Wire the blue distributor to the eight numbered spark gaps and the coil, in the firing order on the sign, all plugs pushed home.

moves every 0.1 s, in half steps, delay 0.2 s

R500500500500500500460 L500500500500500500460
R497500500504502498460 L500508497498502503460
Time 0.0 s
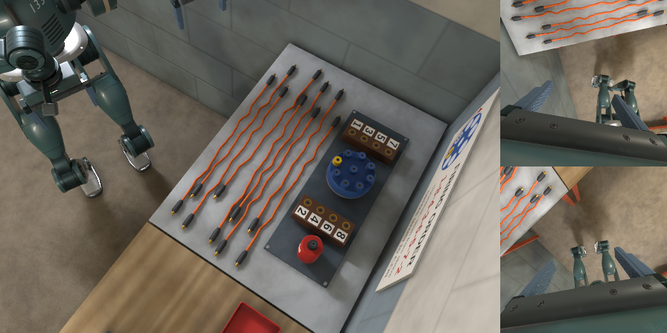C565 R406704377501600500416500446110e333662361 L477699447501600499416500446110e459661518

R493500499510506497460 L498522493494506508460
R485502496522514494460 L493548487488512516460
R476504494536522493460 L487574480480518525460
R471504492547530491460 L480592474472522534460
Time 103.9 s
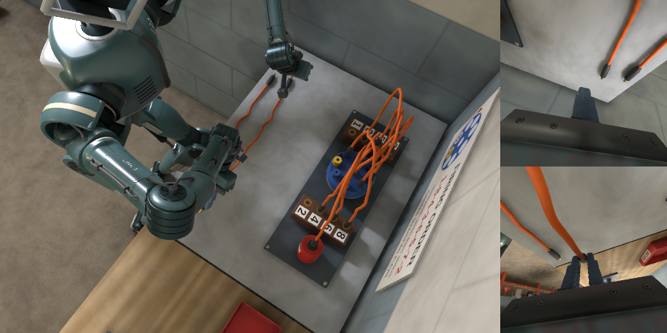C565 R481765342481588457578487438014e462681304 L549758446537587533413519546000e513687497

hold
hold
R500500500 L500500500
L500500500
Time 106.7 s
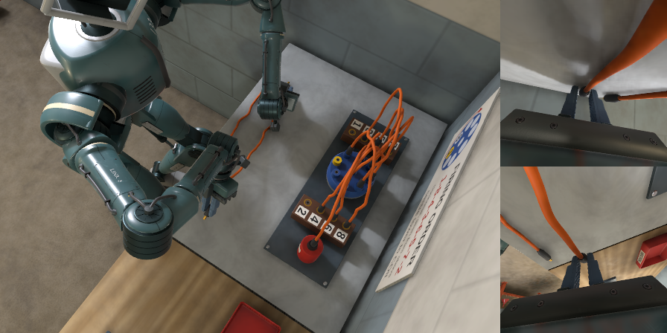C565 R482764340483589458577486438014e461681303 L539781453529559575407499537022e517704471

L500504503500500500478
hold
hold
hold
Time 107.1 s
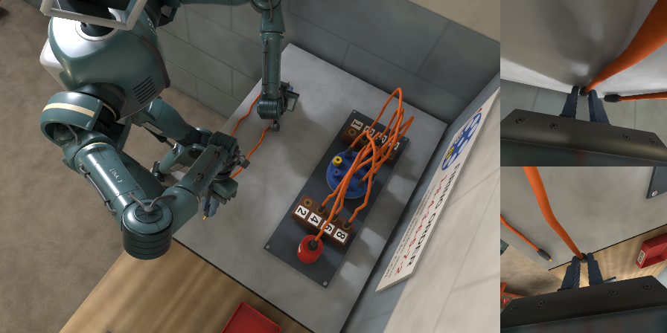C565 R482764340483589458577486438014e461681303 L540781453530559575407500537015e517704472

L498502503
R500498500 L498500503
R501494498502500497500 L500488500493500502500
R505490496508500493500 L505468494486500502500
R515482494514502485500 L515442481473498502500
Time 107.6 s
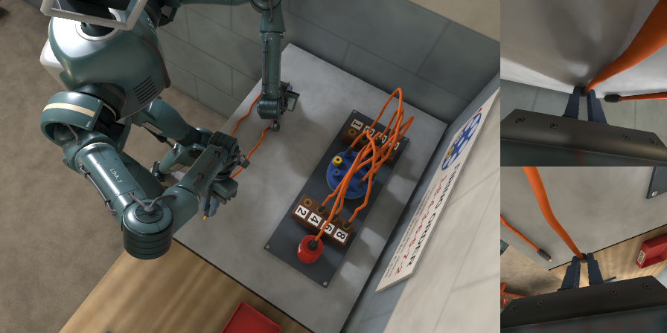C565 R482764340483589458577486438014e460681303 L539781453529559575407500537014e517703473

R526476490517506478500 L524424466460496502500
R539474485521508473500 L538416451449494501500e490442558
R555474482524510468500 L552416439441492498500e488452551
R566474477526512467500 L563420425437488497500e490468535
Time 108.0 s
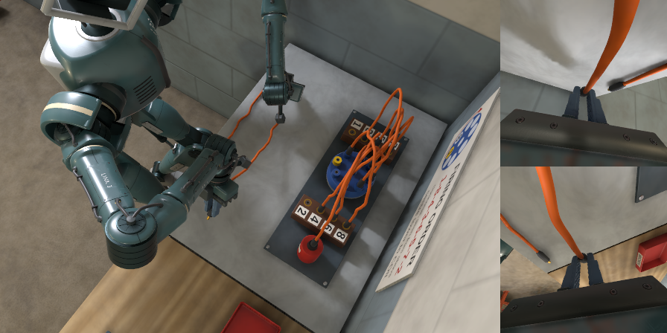C565 R486760338493595468574483434014e449681296 L543768448528575560406507534014e516692483

R571478477524514466500 L568430416438486498500e494486521
R574480479526516467500 L567438410437484500500e499498504
R576482483527516468500 L561444405436480501500
R573484491527518468500 L545450403438478502500
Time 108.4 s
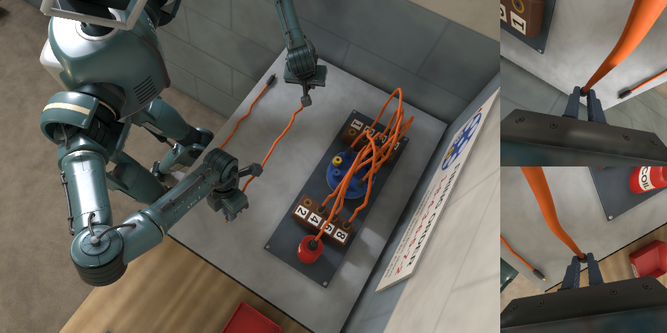C565 R500754334514598486563480425014e438685290 L557752432525594523404521519014e515688488

R564486502529518469500 L526458404438476505500
R558488517529518469500 L503466404438472508500
R551490532530520470500 L481472407440470512500e502520507
R544492544528522474500 L466480410446468511500e501518508
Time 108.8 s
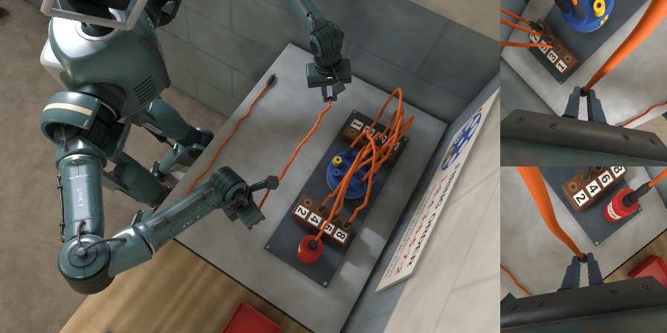C565 R515751333536593504548485413014e434689288 L565741412523596482403522491014e516692487

R542494550526524477500 L459486413451464511500e501516506
R544502544521524483500 L470496421463464509500
R550508536513522490500 L489504426475466506500
R558516527506516495500e561496522 L508516431488474503500
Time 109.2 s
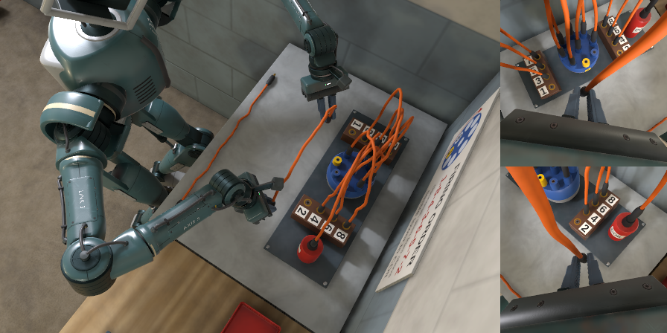C565 R525749342553583514531496405014e438690289 L559737393525585453408506462014e516695487

R561524519502508497500e565498527 L525524436494486501500
R563532513501504498500e561500529 L532530442497494500500
R560536511e558510530 L532536446
R551534509e548512527 L527534455
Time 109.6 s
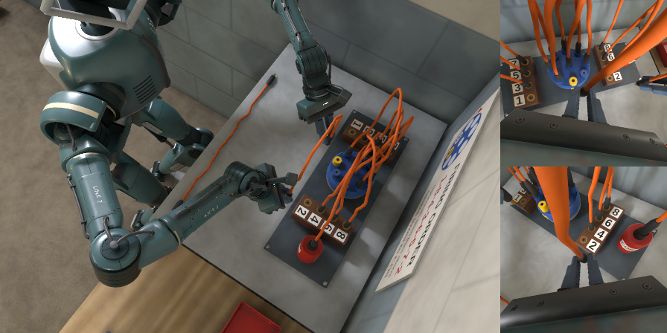C565 R537753348558581513521500402014e451690295 L562740378530581450415500448014e517698474

R541528506498500499500e538512522 L521530466501500498500
R529522505 L516524477
R518512503 L509512485
R506508502 L505508494
